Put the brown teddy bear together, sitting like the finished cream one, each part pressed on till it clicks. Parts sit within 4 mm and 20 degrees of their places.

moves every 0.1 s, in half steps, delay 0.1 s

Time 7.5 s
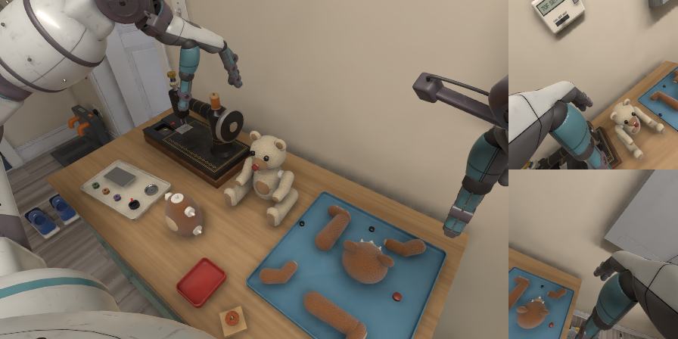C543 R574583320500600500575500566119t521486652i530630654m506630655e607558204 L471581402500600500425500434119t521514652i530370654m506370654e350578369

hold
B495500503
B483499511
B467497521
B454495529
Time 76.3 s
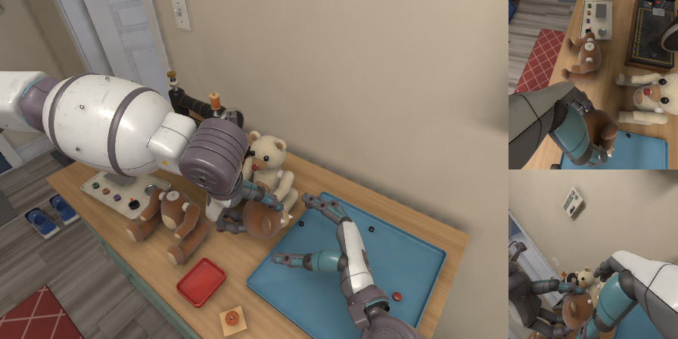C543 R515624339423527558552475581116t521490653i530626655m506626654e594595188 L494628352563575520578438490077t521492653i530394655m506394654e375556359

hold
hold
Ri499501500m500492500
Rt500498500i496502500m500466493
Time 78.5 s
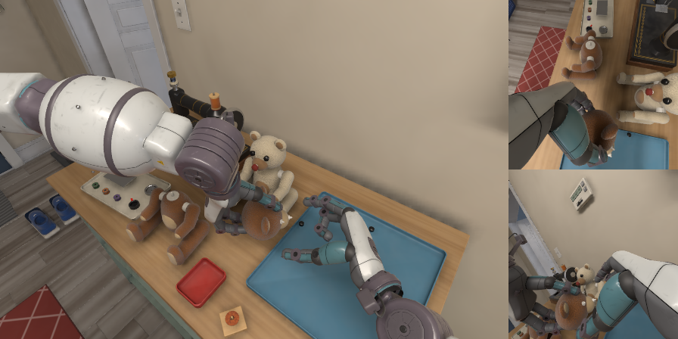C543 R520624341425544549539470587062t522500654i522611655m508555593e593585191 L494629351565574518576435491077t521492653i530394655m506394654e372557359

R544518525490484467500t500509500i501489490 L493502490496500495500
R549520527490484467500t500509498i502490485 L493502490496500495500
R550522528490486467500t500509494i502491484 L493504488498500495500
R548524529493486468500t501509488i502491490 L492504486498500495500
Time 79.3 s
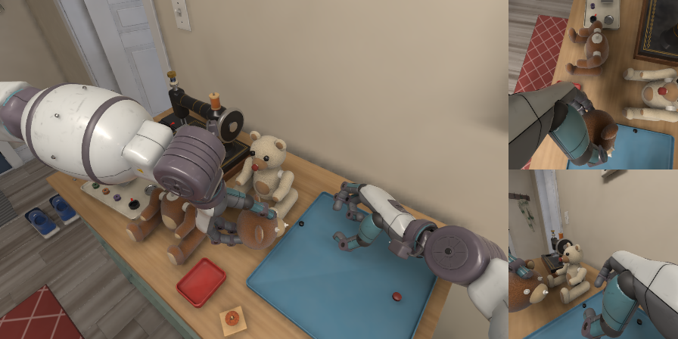C543 R541636352446581525504473596025t524523636i525584635m508555593e591581205 L491630346571569515570429494077t521492653i530394655m506394654e365560359

R550532530492484466500t500509499e486490552 L492504486496500495500
R551534532493484468500t500507499i500498500e484490553 L493502488496500495500
R550534530493486468500t500502499 L493502488498500495500
R550538528490486467500t500501500 L490504487498500495500
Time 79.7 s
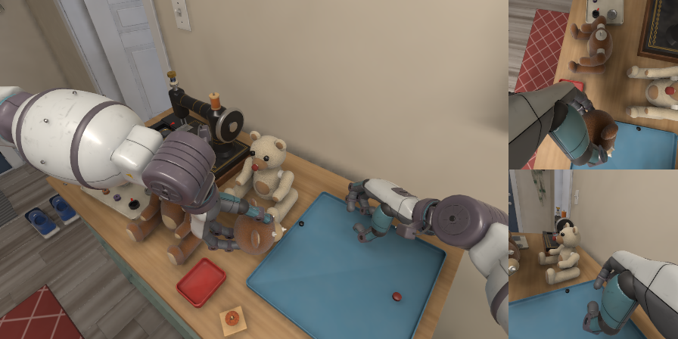C543 R552643358464592514487480597014t524533633i526581635m508555593e588580216 L489630343573567513568427495077t521492653i530394655m506394654e361562358

R548536529492484466500t500502500 L490502487496500495500
R546536530492484466500t500500499i500497499 L490504487496502495500
R543538527492486466500t501504498i501494498m501500497e475486557 L493504488496502495500
R539538524491486469500t500499500i500499500m501500500 L493502490498500495500
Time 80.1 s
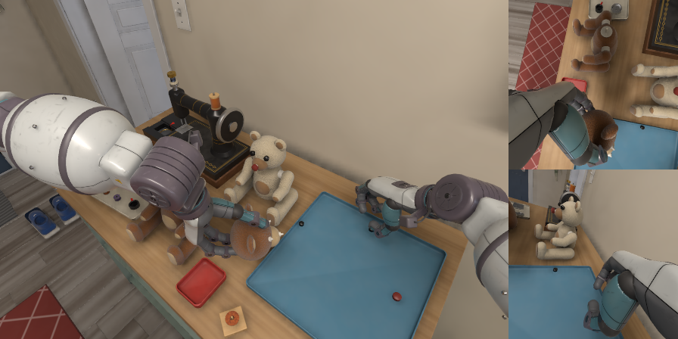C543 R564652364485599505472491596013t524534633i526580635m508555593e583579228 L487631340576564511565424496077t521492653i530394655m506394654e358564358

R530534518494490476500t500503500i500498500m500500499 L494502492498500495500
R520530511496494486500t500500501i499503501m500500502 L496502495496500495500
R511518506499498494500
hold
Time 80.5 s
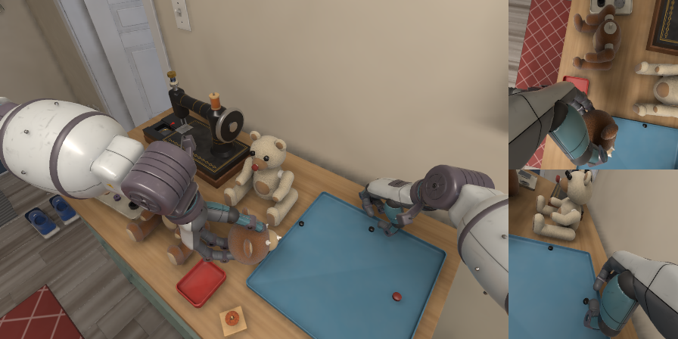C543 R570658367499600500466500594010t524536633i526578635m509555592e581580233 L486631338578562510563422498077t521492653i530394655m506394654e355565357

hold
Rt500502500i500499500
Ri500498499m500500499
Rt500501500i500499500m499500500
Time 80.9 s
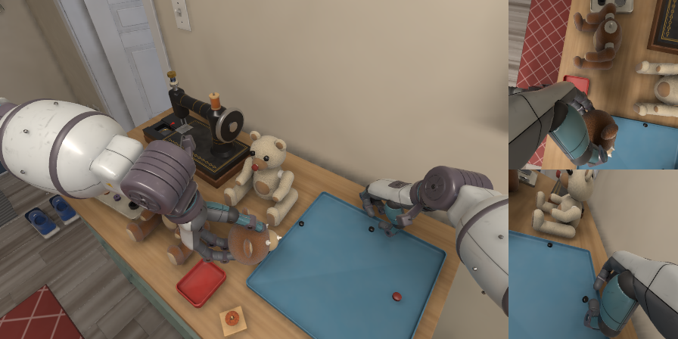C543 R570659367500600500465500594011t524536633i526580635m509555593e580581234 L486631338578562509562422499077t521492653i530394655m506394654e355566357

Rt500502499i500498499m500500499
Rt501505498i501495498m500500496
Rt501508497i501492497
Rt500499501i500501501m500500501
hold
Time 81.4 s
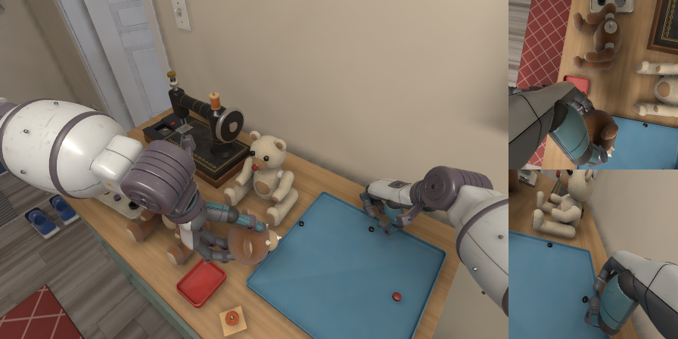C543 R570659367500600500465500594003t525542631i527575633m509555589e580581234 L486631338578562509562422499077t521492653i530394655m506394654e355566357

R497510499
R496520500
R496530500
R498532501499500498500e497508508
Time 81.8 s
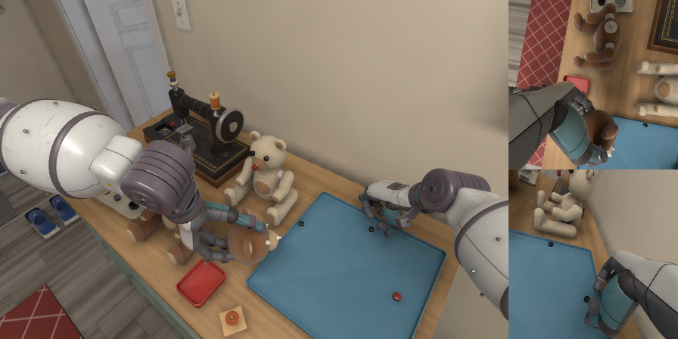C543 R570661367500600500466500594008t524539633i526578635m509555592e580582234 L486631338578562510562422499077t521492653i530394655m506394654e355566357

R500530500e497506508
R500520500
R499516498
R500512500
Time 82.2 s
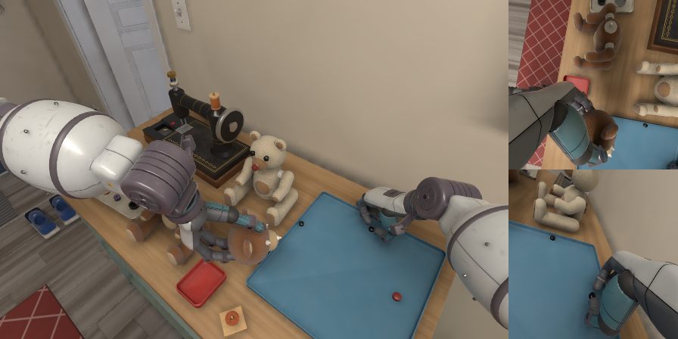C543 R569667367500600500465500594008t524538633i526578635m509555592e580584235 L486631338578562509562422499077t521492653i530394655m506394654e355566357

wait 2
Ri499501501 L500500500
hold
Ri499502502
R500500500
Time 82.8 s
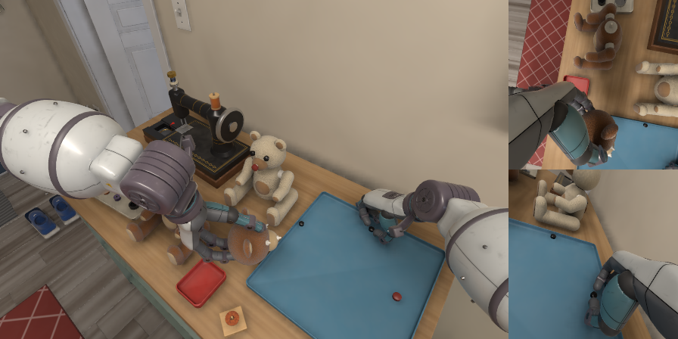C543 R569668367500600500466500594008t524538633i526578634m509555592e580585235 L486631338578562510562422499077t521492653i530394655m506394654e355566357

R501498502t500502500i500500502
R501498502t500505500i500496501
Ri501495500
Rt500504500i501494500
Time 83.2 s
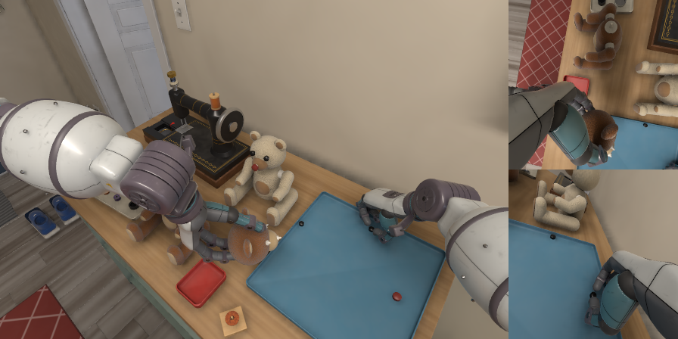C543 R569668367500600500465500594004t524541633i526576636m509555592e580584235 L486631338578562509562422499077t521492653i530394655m506394654e355566357

Rt500503500i501495500
Ri501495500
Rt500499499i500499499
Rt500501498i500498498m500500498
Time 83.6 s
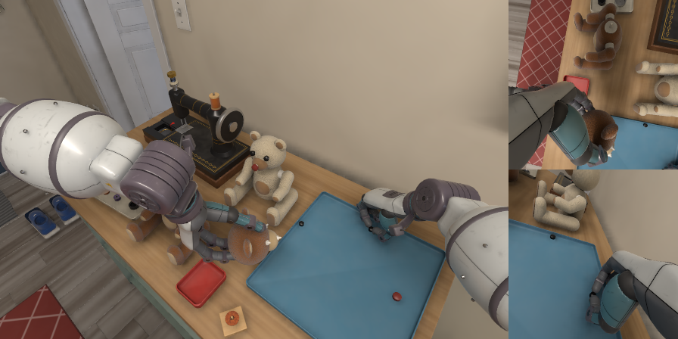C543 R569667367500600500466500594000t524543634i527572636m509555592e580584235 L486631338578562510562422499077t521492653i530394655m506394654e355566357

Rm500499496
Rt500504499i500496499
Rm500500496
Rm500500496
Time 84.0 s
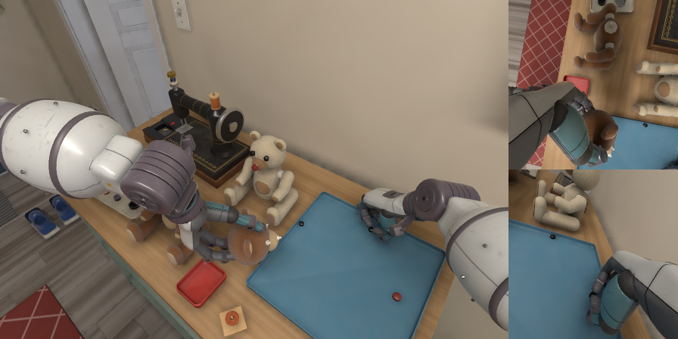C543 R569668367501600500466500594000t524543633i527571635m509554588e580584235 L486631338578562509562422499077t521492653i530394655m506394654e355566357

Rt501503499
Rm500500497
hold
R500496500
R500486500
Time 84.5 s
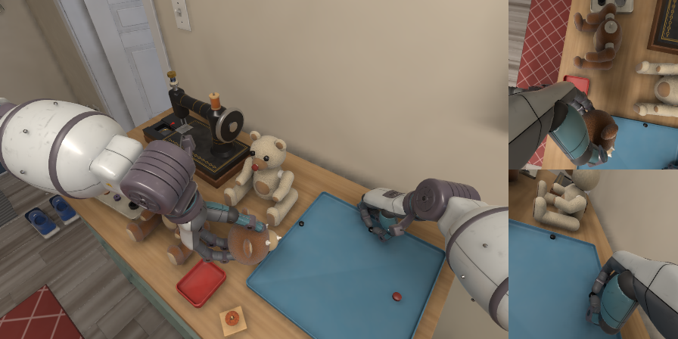C543 R569667367500600500466500594000t524543633i527571636m509554584e580584235 L486631338578562509562422499077t521492653i530394655m506394654e355566357

R496456495t501504498 Lt506447488
R488414488t501505498i501496498m500500499e502446484
R478388475501504508500t501506498i501495498m500501498e508436464
R466386463503508523500e520454445
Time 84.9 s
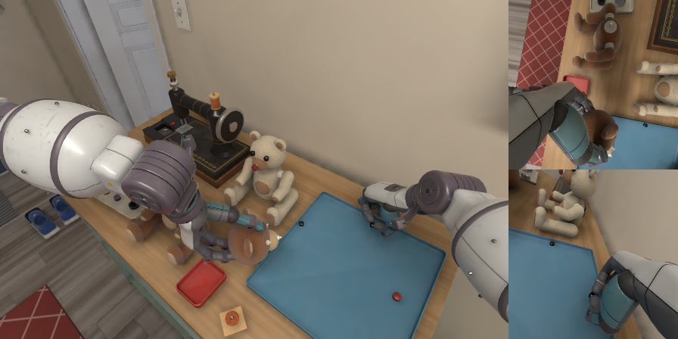C543 R569658366500600500466500594000t524543633i527570635m509554584e580579233 L487631339578562509562422499077t522492653i530394655m506394654e355566357

R459404451504512538500t501506497m500501497e527484427
R452418445505516546500e531498416
R446434443507518550500e532512414
R441446441507518550500i501495497m500500498e531524412
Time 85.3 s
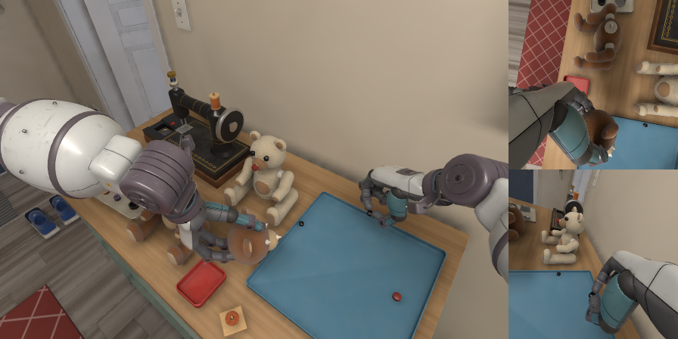C543 R557635355474597506477488597000t524543633i527570636m509556581e587573214 L486631338578562509562422499077t523492653i530394655m506394654e355566357

R439456442507518550500e527530414
R435468441507518550500e525540417
R432478445507516551500e521546423
R428486446507516551500e518558427
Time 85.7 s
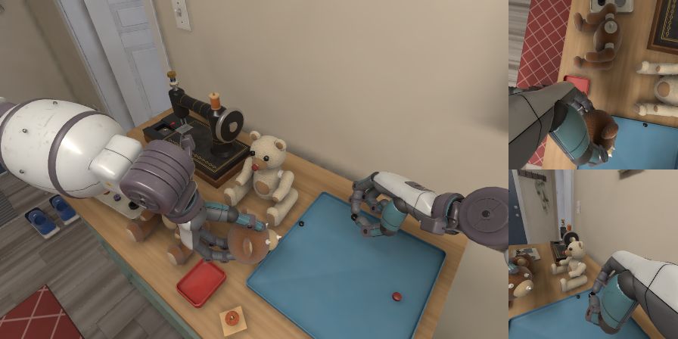C543 R544626345448584515493479598000t524543633i527570635m509556579e591577200 L486631338578562509562422499077t523492653i530394655m506394654e355565357

R423490449507518551500e515574430 Lt504447488
R415502450507518551500
R406508460508516547500e507576456
R394522472506514539500e501560488
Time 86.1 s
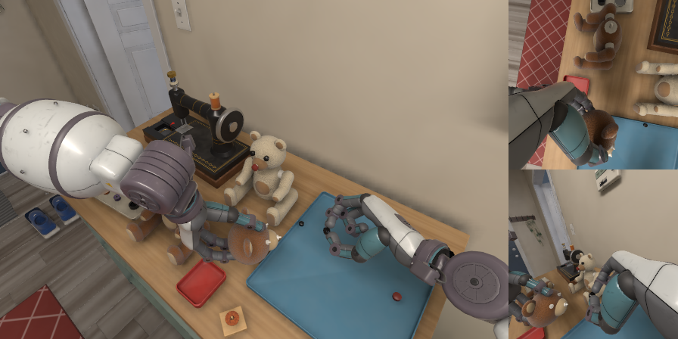C543 R527623335425560527514474596000t524543633i527570635m509556579e594589186 L486631338578562509562422499077t522492653i530394655m506394654e355566357

R400526487503508527500e500532515
R426524500
R461516506502500504500
hold
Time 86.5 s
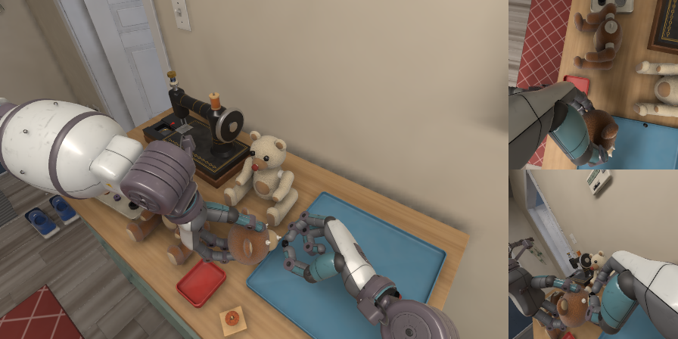C543 R507627332417544534525475594000t524543633i527570635m509556579e594595188 L486631338578562509562422499077t522492653i530394655m506394654e355566357

R498504501
R502500499
L500500500
R497502503497498497500 Lt503447488m502519497
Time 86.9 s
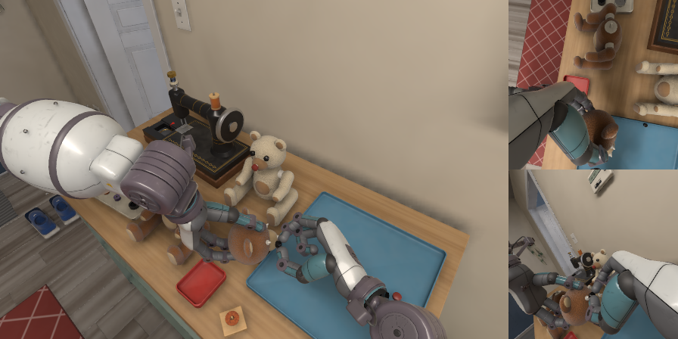C543 R506627332417543534525475594000t524543633i527570635m509556579e594595188 L486631338578562510562422499077t522492653i530394655m506394654e355566357

R490504511493492494500
R487504515492490492500
R489506509
R493504505
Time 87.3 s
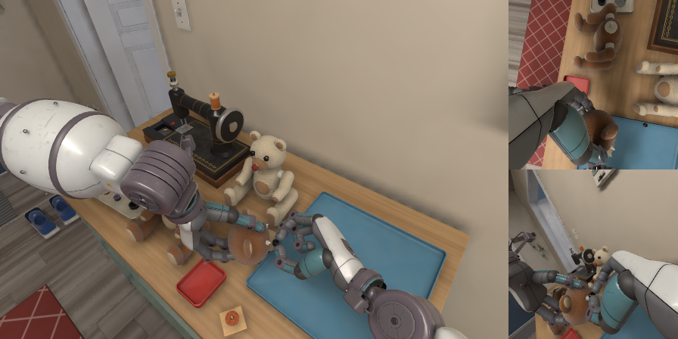C543 R504628334417548528519478596000t524543633i527570635m509556579e594592193 L486631338578562510562422499077t521492653i530394655m507394655e355566357

R496502502
R495502502
R495502502
R493504503
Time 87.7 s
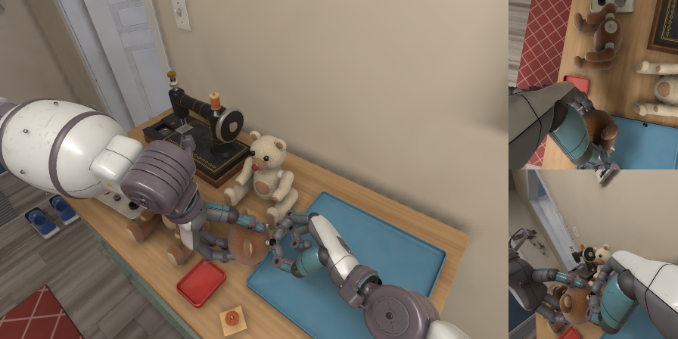C543 R503629334417548528520478596000t524543633i527570635m509556579e593591194 L487631338578562510562422499077t521492653i530394655m507394655e355566357

R494504501
R496502500
hold
hold
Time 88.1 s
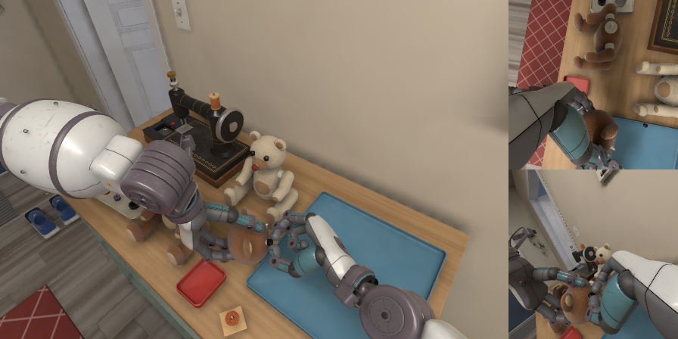C543 R502629335417548528520478596000t524543633i527570635m509556579e593591195 L486631338578562510562422499077t522491653i531394655m507393655e355566357

Rt500503499i500498500
Rt499500500i500499500
Rt500499500i500501500
hold
Rt501498500i500502500
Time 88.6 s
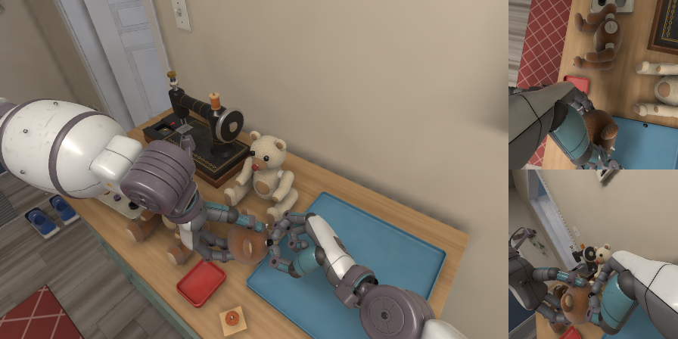C543 R502629335417548528519478596000t524542633i527570634m509556579e593591195 L486631338578562510562422499077t521492653i531394655m507394655e355566357

Ri500502500
Rt500495500i499505500
Ri499504500
Rt500497500m500500501 Lt505447488i498536494
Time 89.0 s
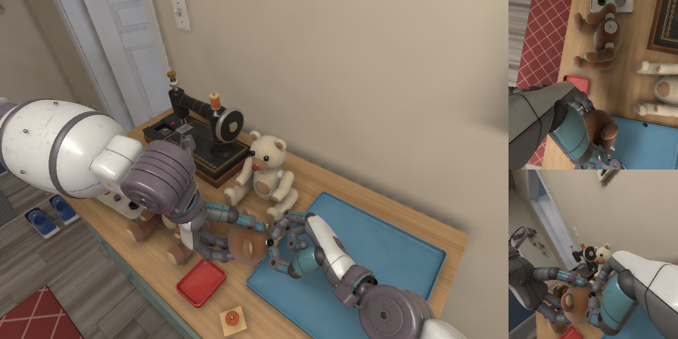C543 R502629335417548528519478596005t524539633i527573634m509556579e593591195 L486631338578562509562422499077t521492653i531394655m507394655e355566357

Rt500501500i500502500m500499507
R505498498i500502501m500498509
R515492494502502504500m500498509
R516490493502504505500m500500507
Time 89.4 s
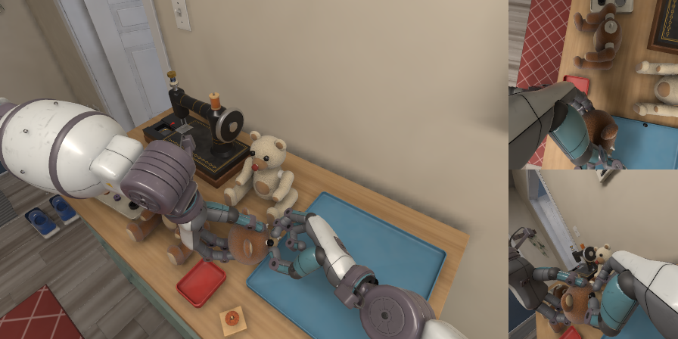C543 R503629334417547529520478595006t524539633i527577635m509554587e594592194 L486631338578562509562422499077t521492653i530394655m507394655e355566357

R510494493506506508500m500501505
R502496495506504508500t500504500i500496500m500501504
R497500499t499505500i500495500
R496500502t500505500
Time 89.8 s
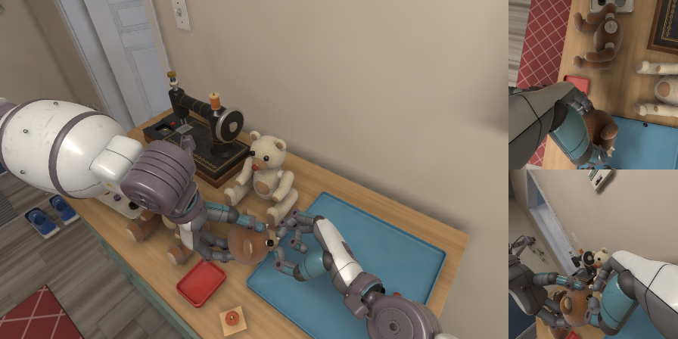C543 R504627333415542532524476594002t524542633i527574636m509554593e594597190 L487631338578562509562422499077t521492653i530394655m507394655e355566357

R496502502t500504500i501495500
R496502500t500503500i501495500
R496502500t500503500i501495500
R495502502t500504500i500495500 L504498498
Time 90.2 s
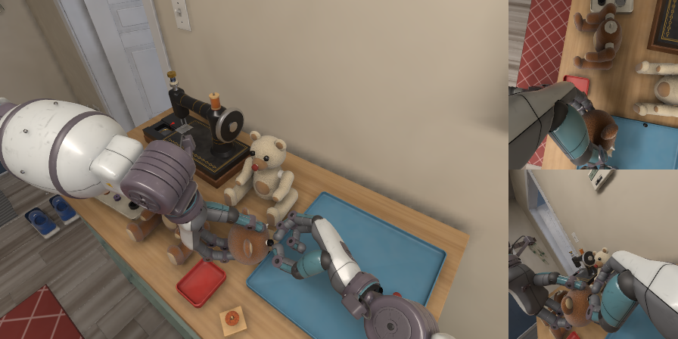C543 R503628333415542532524476594000t524546633i528569636m509554593e594597191 L486631338578562509562422499077t521492653i530394655m507394655e355566357

R491504504t500504500i500497500 L507496497t506447488m500520496
R489506505t500504500 L511494495
R484508503t500499500 L517492495
R480510504500500500500t501501499i501497499m500500498 L521488493501502497500
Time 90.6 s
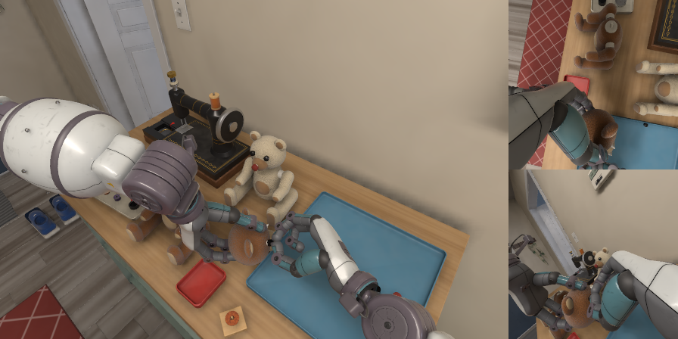C543 R503628334415542533524476594000t524549633i528566635m509554593e594597192 L487631338577563510563422499077t524489653i530391654m506392654e357564357

R474512505t501503498i501495498m500499496 L523486492t502449488i500538494
R469514505t501505499 L525488491
R469514505m500500496 L525488493
R469514505m500500496
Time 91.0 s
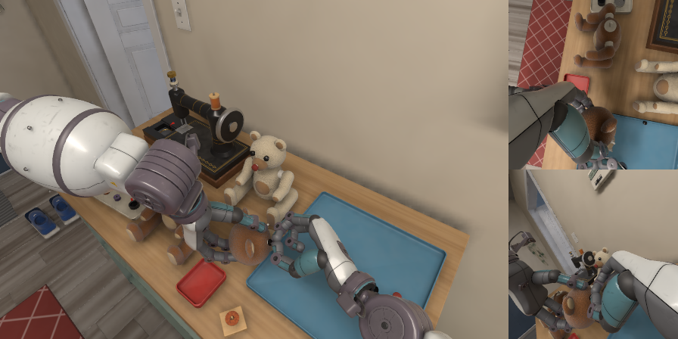C543 R502628335415542533525476594000t523548630i528564632m509554590e594597193 L488630337577563510563423498077t526484653i532386654m507387654e358563358

Rm500500496
L521490493
Rm500500496
hold
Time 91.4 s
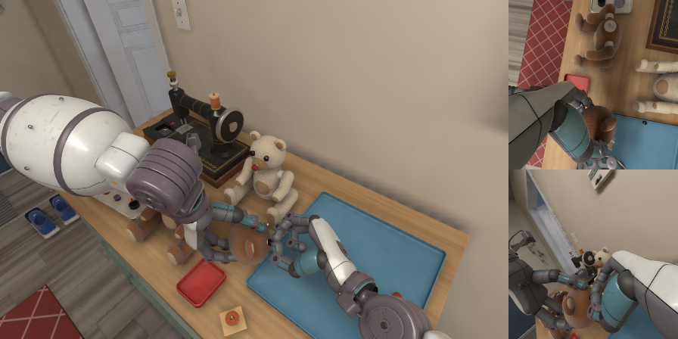C543 R502628335415542533525476594000t523548630i528564632m509554585e594597193 L489630337577563510564423498077t526482653i532384653m507386654e359563358

R475510502m500500496 L515496495
R485506500 L504500500
R496500495m500501497 L495504504e487516499
R508494494 L489506505
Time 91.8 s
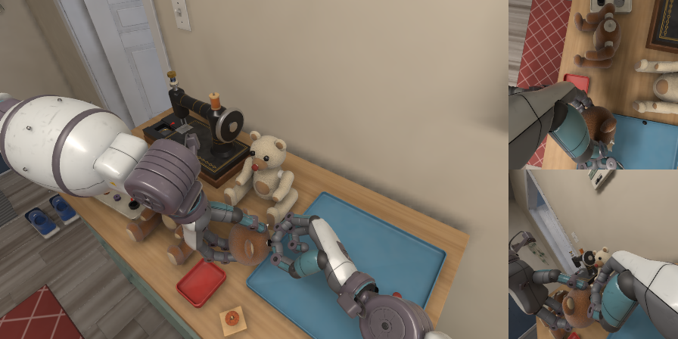C543 R502628334415542532524476594000t523549632i528564634m509554581e594598192 L488630338578562509563422498077t524485653i532388654m506388655e357564357

R524488490t501502500i500498500m500501500 L491506504t503452488i498541495m500524497
R539478485t500497500i499504500m500500505 L495504502i498536495m500520497
R552472490497496497500t500491501i498512501m500498509e502504469 L498502501498500496500
R561472504492486491500t500489501i498513501m500499510e500494491 L498502501497502493500t505448487
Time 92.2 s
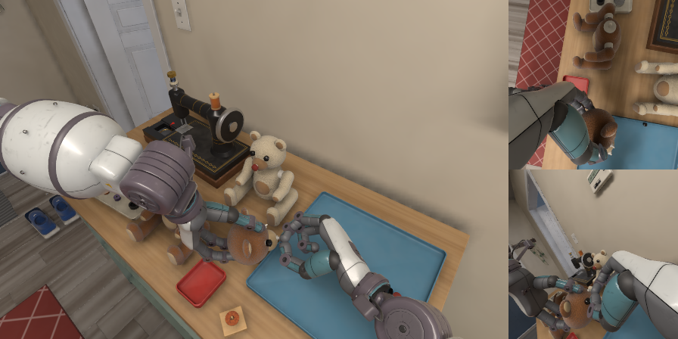C543 R508625332415543532524476594000t524548632i528566634m509555582e594599188 L487631338578561509562421498077t522489653i531391654m506391655e355566357

R554482524484478483500m500500504e499476527 L495506502495502489500
R539502544473474475500m500501505 L493510503493504488500
R524518555468476468500 L493510505492504486500
R516524556467484464500 L493510503494504485500
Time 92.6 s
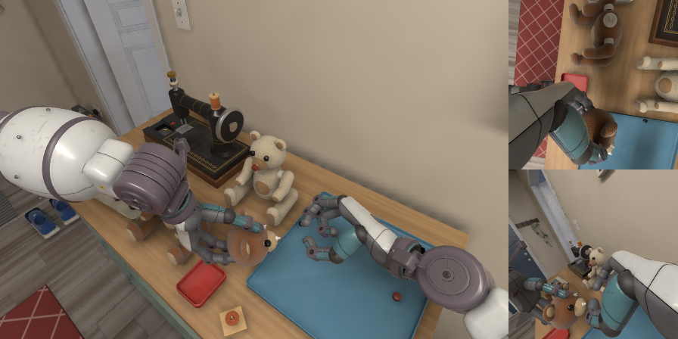C543 R518624337419557511506488599008t524538633i526578636m509554591e594594193 L486632338583556505556417500077t523489653i531391654m505391655e349570356

R514526553468492462500 L492510501494504487500
R512526552471500458500e458388593 L494508501494504487500
R509530551474508455500e447378589 L494508501494504487500
R507532550475514454500e437378585 L493510503494504487500
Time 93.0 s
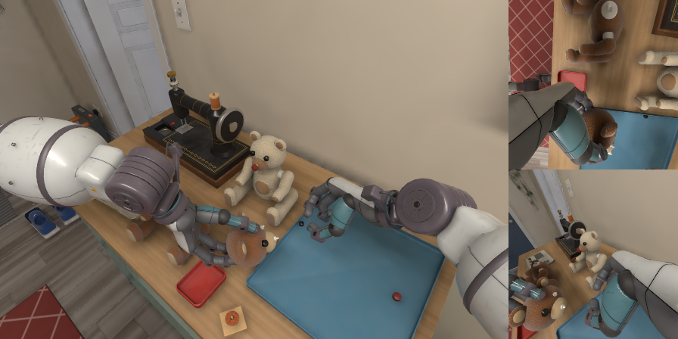C543 R522632349440579491503513599008t524538633i526578636m509554593e585569218 L485634339589547500547412503077t523489653i531391654m505391655e340577353

R505532546481520456500e433392580 L493510503495504489500t506448487
R504534544485524456500e434414573 L495510502495502489500
R503534542490528457500e438438569 L496510500495502489500
R501538541494532457500e442458567 L494512501495504489500
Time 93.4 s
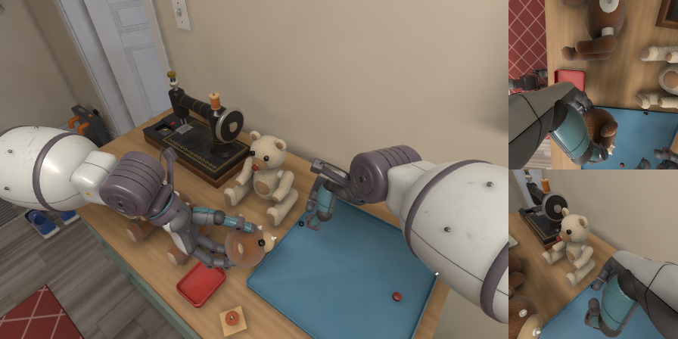C543 R524638357461591487521522595008t524538633i526578636m509554593e575554231 L484636339592540497540408505077t524489653i531391654m505392655e336580351

R498538540499534459500e446472565 L495510502494504487500
R495540539503534462500e451490563 L495510502494504487500
R493546538508534464500e457514567 L495512502494504485500
R490560537511536465500e463540571 L495514502493504484500
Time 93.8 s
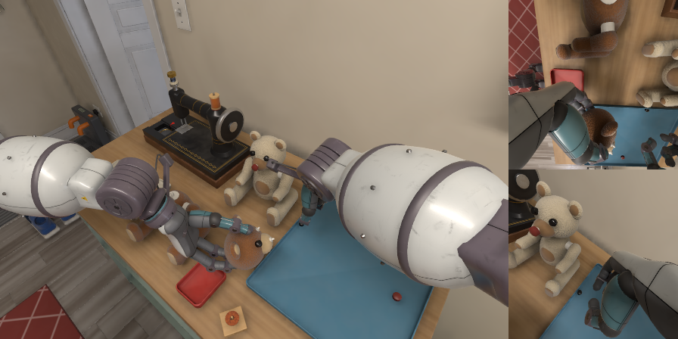C543 R526648367488599494553511584008t524538633i526578636m509554593e562550248 L483638339595530492531405508077t524489653i531391654m505392655e328586348

R490560531510528474500e478558560 L495512502493504484500
R488554516507514486500e498564536 L495510502492504486500
R493538503e512554512 L498504501495504489500
R497520497
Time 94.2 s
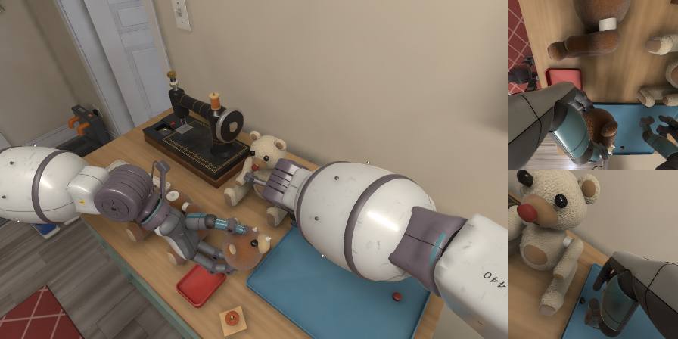C543 R525658372500600500564500577008t524538633i526578636m509554593e560562256 L482640340597519488521403512077t524489653i531391654m505392655e323590345

hold
hold
hold
hold
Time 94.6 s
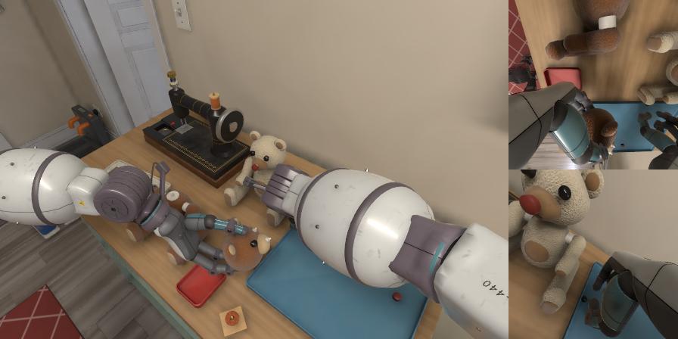C543 R524659371500600500564500577008t524538633i526578636m509554593e560563256 L482640339597519488520403512077t524489653i531391654m505392655e323590344

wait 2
L500502500
hold
L500500500
hold
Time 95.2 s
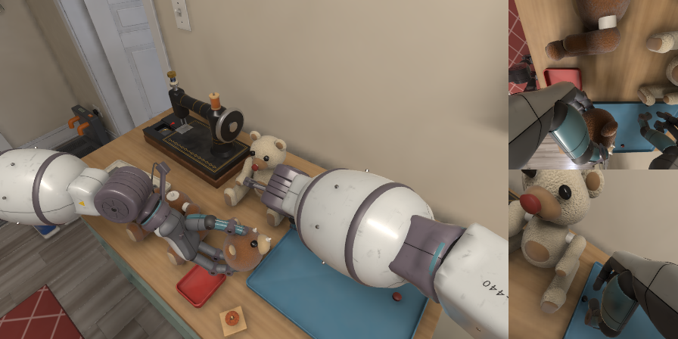C543 R524659371500600500564500577008t524538633i526578636m509554593e560563256 L482640339597519488520403512077t524489653i531391654m505392655e323590344

hold
R500498500502492504500t501497500i500504500
R503494501504484509500t500493500i499507500
R506494499505478515500t500490500i499510499
R507494501505474517500t500489500i499511499
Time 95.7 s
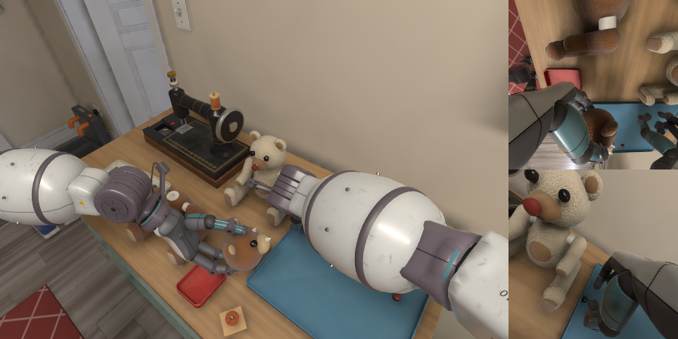C543 R524658372496600501558501582015t524533633i526583636m509554593e563564254 L482640339597519488520403512077t524489653i531391654m505392655e323590344

R508494503506470519500t499489506i498511505
R508494503506470519500t498492506i498508507e534524463
R508496503504470520500t499496504
R508498503504470520500t500498502
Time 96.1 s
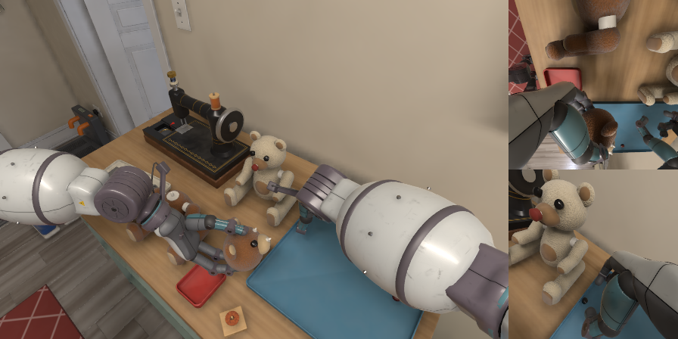C543 R525657372483598503539504592033t523521639i523596641m509554593e571569246 L482640339597519488520403512077t524489653i531391654m505392655e323590344

R510502502507470521500
R511502504507470521500t500499501
R511502504506470519500
R509504505506470519500
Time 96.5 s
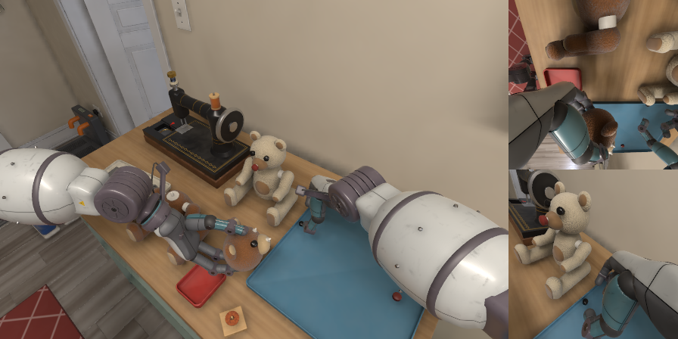C543 R527657373469595501516504599035t523520640i523596642m509554593e576579240 L482640339597519488521403512077t524489653i531391654m505392655e323590344

R507510506506470519500
R507514506506472519500
R506518504505480515500e501564502
R504518500502488510500t499498503i499502502
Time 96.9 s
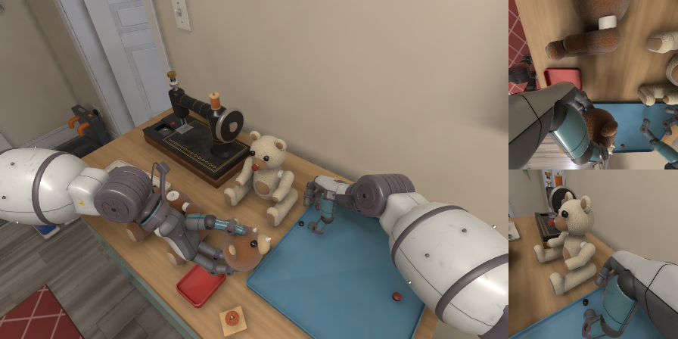C543 R528659374457590497495501600035t523520640i523596642m509554593e579596239 L482640339597519488521403512077t524489653i531391654m505392655e323590344

R500512500502494504500i499502503
hold
hold
hold
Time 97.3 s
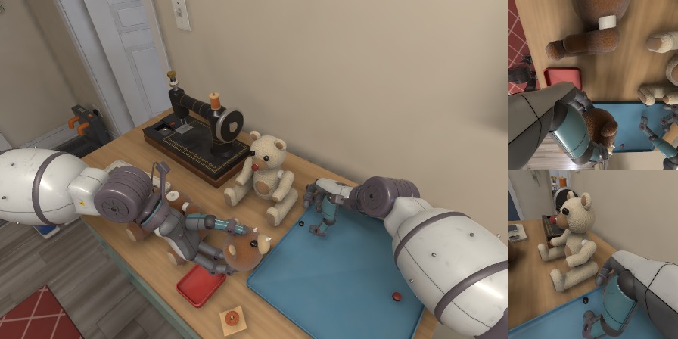C543 R528661374455589496491500600038t522518643i522598645m509554593e579601239 L482640339597519488520403512077t524489653i531391654m505392655e323590344

hold
R500496500499508498500t502504493i501497494
R499492498498518495500t502508490i502493490
R498486495496526491500t502510491i502491491
R497486493497532488500t501511496i502490496e498410496
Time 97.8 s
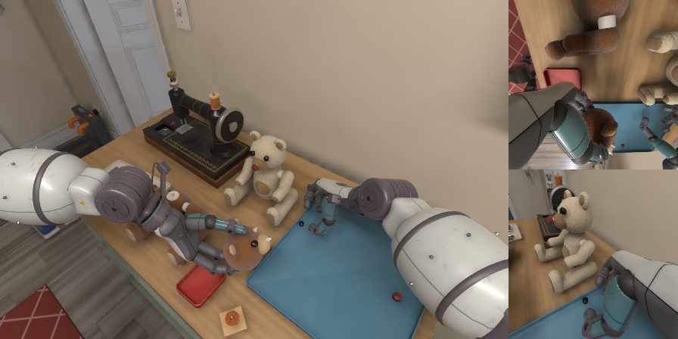C543 R528660374457590499500501600029t524524636i524593637m509554593e579594238 L482640339597519488520403512077t524489653i531391654m505392655e323590344

R495486493497536488500i501490499
R495488493496536486500t500505500i501495500
R494494492496536486500t500503500i501495500
R495492493497536488500t500501500e478434514
